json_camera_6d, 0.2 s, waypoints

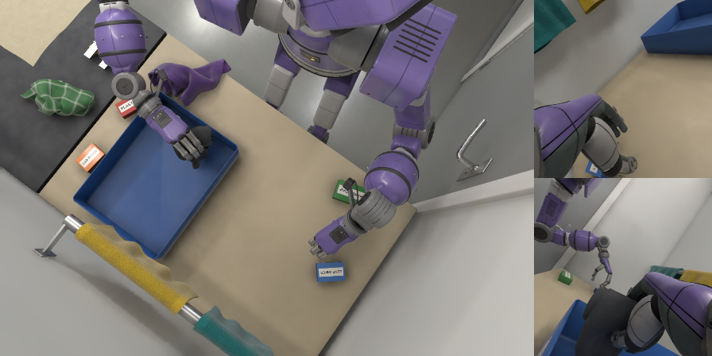R -188 -80 1197, 42 55 72, 55 47 -69, 25, tips 15 25 124, 21 64 125, 4 65 125, -13 60 122. L 153 151 1209, 0 15 99, 78 -62 9, 40, tips 15 -19 124, 21 -75 125, 4 -75 125, -12 -75 122. Base. Camera 1302, 0 -15 -99
{"right": {"position": [-0.188, -0.080, 1.197], "rotation": [0.719, -0.687, 0.105, 0.549, 0.471, -0.690], "gripper": 0.025, "thumb": [0.015, 0.025, 0.124], "index": [0.021, 0.064, 0.125], "middle": [0.004, 0.065, 0.125], "ring": [-0.013, 0.060, 0.122]}, "left": {"position": [0.153, 0.151, 1.209], "rotation": [-0.629, -0.768, 0.117, 0.777, -0.622, 0.094], "gripper": 0.040, "thumb": [0.015, -0.019, 0.124], "index": [0.021, -0.075, 0.125], "middle": [0.004, -0.075, 0.125], "ring": [-0.012, -0.075, 0.122]}, "base": [0.000, 0.000, 0.000]}

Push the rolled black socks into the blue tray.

{"right": {"position": [-0.194, -0.084, 1.204], "rotation": [0.720, -0.687, 0.104, 0.549, 0.471, -0.691], "gripper": 0.023, "thumb": [0.015, 0.026, 0.124], "index": [0.021, 0.063, 0.125], "middle": [0.004, 0.064, 0.125], "ring": [-0.013, 0.059, 0.122]}, "left": {"position": [0.153, 0.151, 1.209], "rotation": [-0.629, -0.768, 0.117, 0.777, -0.622, 0.094], "gripper": 0.040, "thumb": [0.015, -0.019, 0.124], "index": [0.021, -0.075, 0.125], "middle": [0.004, -0.075, 0.125], "ring": [-0.012, -0.075, 0.122]}, "base": [0.000, 0.000, 0.000]}
